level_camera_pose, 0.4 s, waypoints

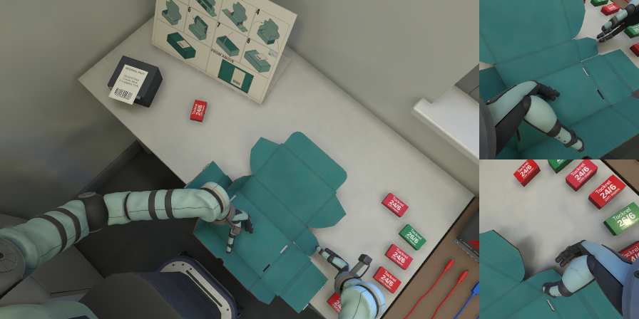R 229 1006 48, -58 47 67, 55 83 -11, 45, tips 13 11 104, 17 68 105, 4 68 105. L 7 1013 80, 3 71 -70, -57 -57 -60, 81, tips 12 10 103, 18 -87 105, 3 -89 105. Base. Camera 1058, 1 96 29, 100 -1 0
R557751262442547567555583489045t500500500i500500500m500500500 L502753270503571430443443440081t500500500i500500500m500500500 B500500500

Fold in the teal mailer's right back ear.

R551752268445552565558580486045 L502755270502570429444442441081i500499499m495473490
